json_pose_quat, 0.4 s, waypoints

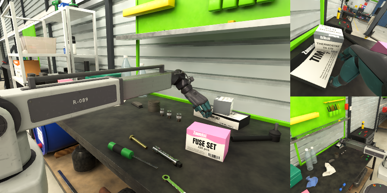R 881 -104 44, 39 -7 -92, -16 -99 1, 69, tips 15 5 122, 22 90 123, 4 90 122, -12 90 119, -28 91 104. Camera 57 -511 344, 67 70 -24, 72 -69 0
{"arm": {"position": [0.881, -0.104, 0.044], "rotation": [0.020, 0.977, -0.079, 0.199], "gripper": 0.069, "thumb": [0.015, 0.005, 0.122], "index": [0.022, 0.090, 0.123], "middle": [0.004, 0.090, 0.122], "ring": [-0.012, 0.090, 0.119], "little": [-0.028, 0.091, 0.104]}}

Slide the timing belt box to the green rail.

{"arm": {"position": [0.909, -0.101, 0.045], "rotation": [0.029, 0.969, -0.135, 0.205], "gripper": 0.070, "thumb": [0.016, 0.005, 0.122], "index": [0.021, 0.090, 0.123], "middle": [0.004, 0.090, 0.123], "ring": [-0.012, 0.091, 0.119]}}
